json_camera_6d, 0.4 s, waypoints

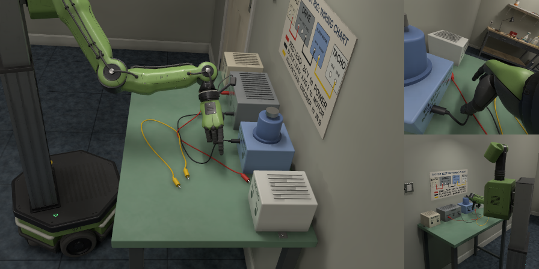R 60 27 1275, 19 84 50, -4 52 -85, 49, tips 15 3 124, 15 91 126, 6 43 74, -10 40 66. Base. Camera 857, 9 -79 -60
{"arm": {"position": [0.060, 0.027, 1.275], "rotation": [0.982, -0.140, -0.131, -0.040, 0.519, -0.854], "gripper": 0.049, "thumb": [0.015, 0.003, 0.124], "index": [0.015, 0.091, 0.126], "middle": [0.006, 0.043, 0.074], "ring": [-0.010, 0.040, 0.066]}, "base": [0.000, 0.000, 0.000]}

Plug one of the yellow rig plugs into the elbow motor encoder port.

{"arm": {"position": [0.092, 0.083, 1.227], "rotation": [0.956, -0.221, -0.192, -0.050, 0.521, -0.852], "gripper": 0.049, "thumb": [0.015, 0.003, 0.124], "index": [0.015, 0.091, 0.125], "middle": [0.006, 0.043, 0.074], "ring": [-0.010, 0.040, 0.066]}, "base": [0.000, 0.000, 0.001]}
